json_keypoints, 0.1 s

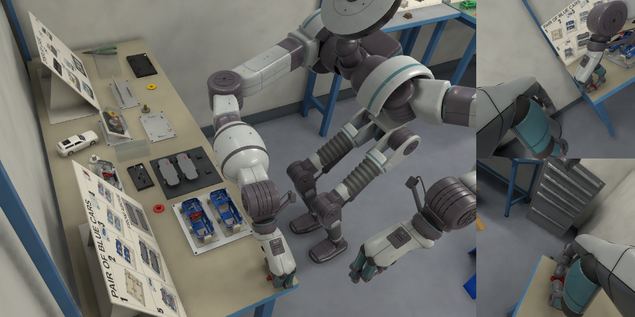R 643 449 2, -1 -5 -100, 6 100 -5, 0, tips 24 43 134, 28 70 136, 9 54 86. L 497 604 174, 0 0 -100, -100 1 0, 40, tips 21 -16 153, 21 -99 155, 9 -54 92. Base. Camera 1028 878 998, -35 -62 -70, -90 44 5
{"right": {"points": [643.8, 455.2, 122.0, 642.3, 438.7, 2.8, 643.5, 458.6, 1.7], "thumb": [23.9, 42.8, 133.5], "index": [27.6, 69.7, 135.7], "middle": [8.8, 53.8, 86.3]}, "left": {"points": [497.1, 604.3, 293.5, 467.3, 604.3, 173.5, 527.1, 603.9, 173.6], "thumb": [21.3, -16.1, 152.9], "index": [21.5, -98.9, 154.8], "middle": [8.9, -53.8, 92.4]}, "base": [0.0, 0.0, 0.000]}

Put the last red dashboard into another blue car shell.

{"right": {"points": [643.9, 455.2, 126.0, 642.3, 438.7, 6.7, 643.5, 458.6, 5.6], "thumb": [24.8, 46.1, 131.7], "index": [28.2, 66.1, 134.0], "middle": [8.8, 54.9, 84.9]}, "left": {"points": [497.2, 604.3, 293.5, 467.2, 604.3, 173.4, 527.4, 604.0, 173.5], "thumb": [21.3, -16.2, 152.9], "index": [21.5, -99.6, 154.8], "middle": [8.9, -53.8, 92.5]}, "base": [0.0, 0.1, 0.000]}
